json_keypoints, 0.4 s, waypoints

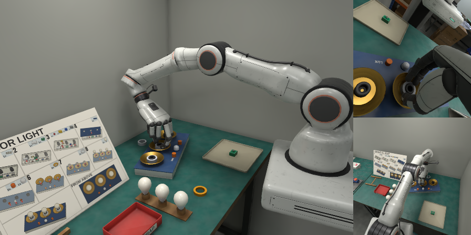R 650 -131 64, 1 1 -100, -95 30 0, 30, tips 23 40 176, 33 91 178, 9 93 177, -14 58 88, -30 57 80. Base. Camera 151 775 594, 39 -84 -37, -91 -41 -1
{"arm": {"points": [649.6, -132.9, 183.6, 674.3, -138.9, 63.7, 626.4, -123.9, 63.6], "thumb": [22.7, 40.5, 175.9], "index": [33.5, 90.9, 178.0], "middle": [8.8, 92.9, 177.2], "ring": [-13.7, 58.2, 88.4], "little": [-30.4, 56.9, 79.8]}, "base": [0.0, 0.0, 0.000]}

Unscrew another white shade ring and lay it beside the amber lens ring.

{"arm": {"points": [651.7, -131.2, 181.7, 667.2, -123.3, 61.6, 636.3, -140.2, 61.7], "thumb": [20.7, 43.5, 175.9], "index": [32.9, 87.2, 177.1], "middle": [8.8, 91.2, 176.7], "ring": [-13.8, 58.3, 88.2], "little": [-29.9, 56.6, 80.2]}, "base": [-0.1, -0.1, 0.000]}
